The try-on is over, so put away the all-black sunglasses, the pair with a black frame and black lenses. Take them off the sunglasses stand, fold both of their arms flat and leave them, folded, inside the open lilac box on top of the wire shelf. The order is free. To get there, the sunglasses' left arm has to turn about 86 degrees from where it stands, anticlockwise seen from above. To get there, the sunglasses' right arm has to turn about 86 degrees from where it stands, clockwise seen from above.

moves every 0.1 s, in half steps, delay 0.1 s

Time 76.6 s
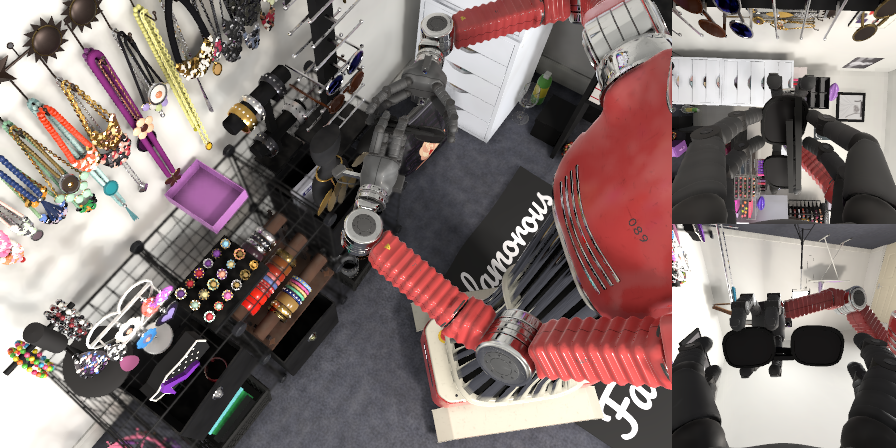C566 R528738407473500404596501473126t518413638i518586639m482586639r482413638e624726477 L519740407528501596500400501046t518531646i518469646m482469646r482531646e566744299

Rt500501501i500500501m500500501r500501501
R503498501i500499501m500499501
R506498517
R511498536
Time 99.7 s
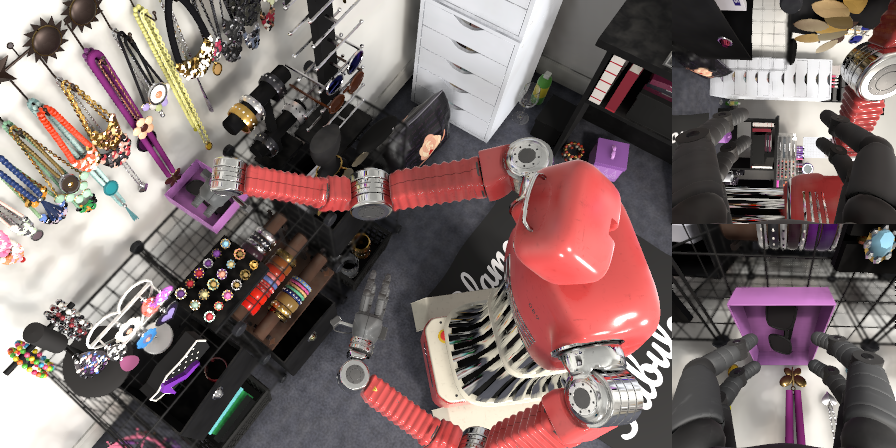C566 R409808409460586530444502417058t518464646i518538647m482537646r482463646e507792396 L512839359528501596500400501080t518548647i518452647m482452647r482548646e566845259

R518434468503500503500
R515448476501500504500
R509470488
hold
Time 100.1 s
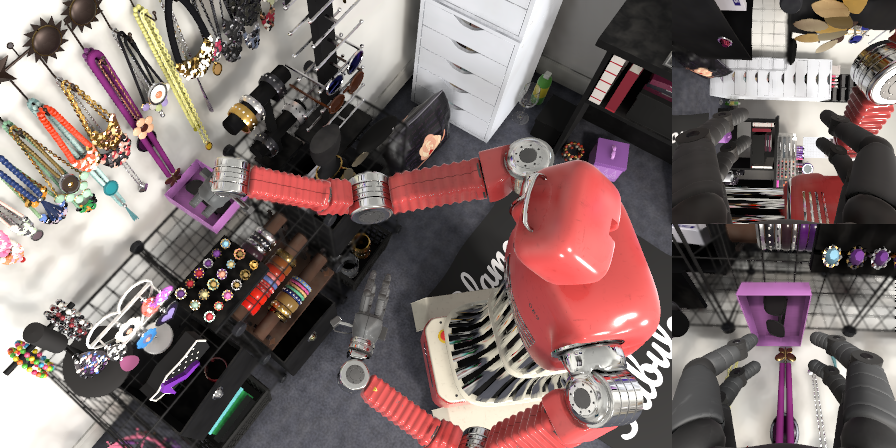C566 R413795402457585531444502417058t518464646i518537647m482537646r482463646e507789393 L512839358528501596500400501080t518548647i518452647m482452647r482548646e566845259

hold
R502498499
hold
hold
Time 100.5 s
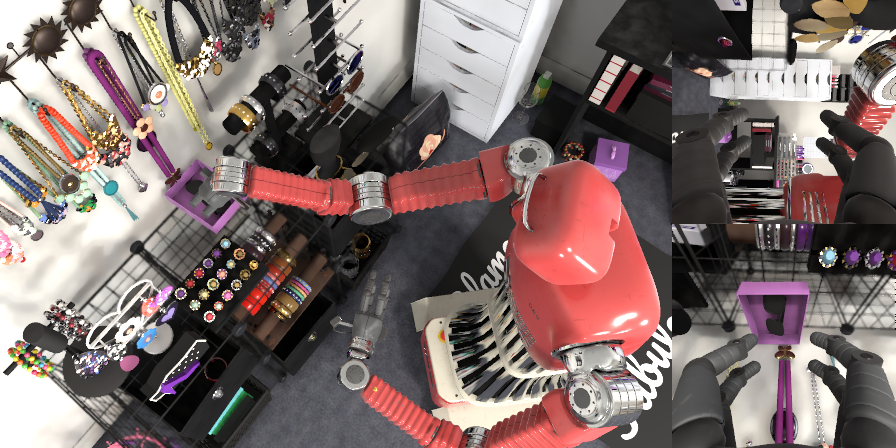C566 R413795402457585531444502417057t518464646i518537647m482537646r482463646e507789393 L512839359528501596500400501080t518548647i518452647m482452647r482548646e566845259

hold
hold
hold
hold
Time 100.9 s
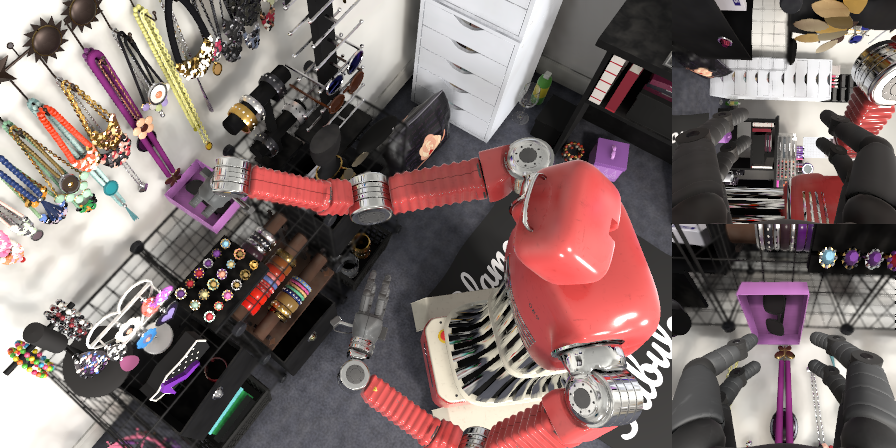C566 R413795402457585531444502417057t518464646i518537647m482537646r482463646e507789393 L512839359528501596500400501080t518548647i518452647m482452647r482548646e566845259

done
